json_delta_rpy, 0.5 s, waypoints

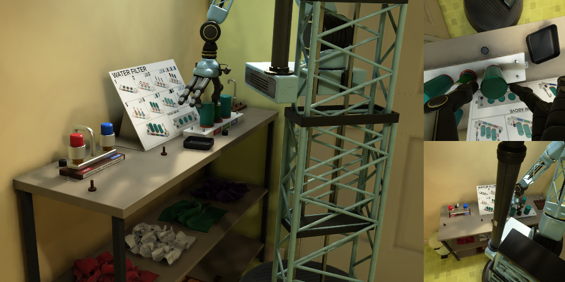R 406 306 981, -2 2 -100, -58 81 3, 67, tips 0 -46 176, 30 124 157, 0 44 178, -30 122 159. Camera -1373 762 1400, 92 -25 -30, -25 -97 3

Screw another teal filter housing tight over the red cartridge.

{"arm": {"position": {"x": -0.7, "y": -0.4, "z": -0.4}, "rotation": {"roll": 0.0, "pitch": 0.0, "yaw": -2.2}, "grip": 0.35, "thumb": {"thumb_x": 0.0, "thumb_y": 7.2, "thumb_z": 0.0}, "index": {"index_x": 0.0, "index_y": -0.1, "index_z": 0.1}, "middle": {"middle_x": 0.0, "middle_y": -7.5, "middle_z": 0.1}, "ring": {"ring_x": 0.0, "ring_y": 2.0, "ring_z": -2.0}}}
